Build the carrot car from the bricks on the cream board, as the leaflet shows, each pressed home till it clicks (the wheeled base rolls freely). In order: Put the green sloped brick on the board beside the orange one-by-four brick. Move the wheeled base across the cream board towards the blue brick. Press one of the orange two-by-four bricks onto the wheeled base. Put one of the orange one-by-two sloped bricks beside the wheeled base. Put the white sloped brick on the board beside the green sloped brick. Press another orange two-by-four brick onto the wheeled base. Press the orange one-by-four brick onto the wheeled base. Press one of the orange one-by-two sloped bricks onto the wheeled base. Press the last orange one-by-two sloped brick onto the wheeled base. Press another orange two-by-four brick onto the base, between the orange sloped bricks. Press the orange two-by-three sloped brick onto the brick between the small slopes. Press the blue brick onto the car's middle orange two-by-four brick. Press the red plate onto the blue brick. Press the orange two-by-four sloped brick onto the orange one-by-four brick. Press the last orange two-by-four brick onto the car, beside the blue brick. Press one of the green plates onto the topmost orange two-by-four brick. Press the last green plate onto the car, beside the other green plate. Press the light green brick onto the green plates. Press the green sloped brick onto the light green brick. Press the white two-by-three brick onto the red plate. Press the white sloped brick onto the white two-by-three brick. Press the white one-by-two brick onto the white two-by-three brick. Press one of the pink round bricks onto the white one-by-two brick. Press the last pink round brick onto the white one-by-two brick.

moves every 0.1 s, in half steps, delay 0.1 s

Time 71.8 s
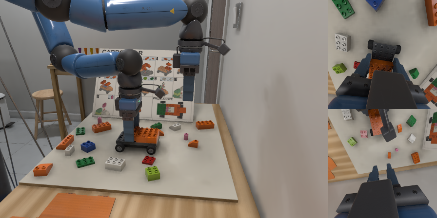C522 R518555408500600500512500599026e439491395 L476589416500600500512500599063e412536464

L498512499
L497516501
L497518501
hold
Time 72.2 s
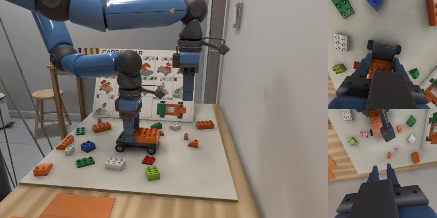C522 R518554408500600500512500599026e439491395 L476590416501600499512500599063e411536464

hold
hold
L497506501
L497502501499500502510
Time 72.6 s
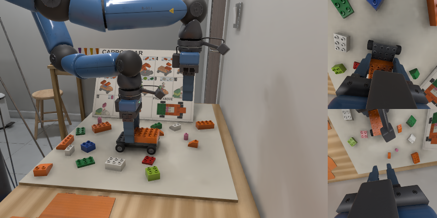C522 R518554408500600500512500599026e439491395 L476590416501600500512500599063e412536463

L500500500500500500507
hold
hold
L497494501
